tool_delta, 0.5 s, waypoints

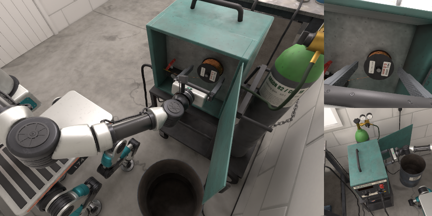R 147 532 518, 55 21 81, 83 0 -56, 128. Camera 1327, -5 83 56, 100 6 0

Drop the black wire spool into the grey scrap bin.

R501503548499500500500
